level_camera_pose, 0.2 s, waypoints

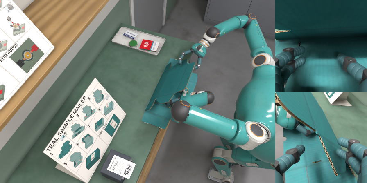R 242 1074 918, -64 56 -53, -75 -27 61, 59, tips 0 -40 145, 12 38 146, -12 36 146. L 132 1179 780, -87 38 32, 39 12 91, 60, tips 0 39 145, 12 -38 146, -12 -38 147. Base. Camera 1199, -3 82 57, 100 4 0
R561768480436556447425473561059t500500500i500500500m500500500 L533795445413538532539512591060t500500500i500500500m500500500 B500500500

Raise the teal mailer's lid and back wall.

R550761484444553437424496564058m500499500 L533798445415541532540512591064t500505500m500502501
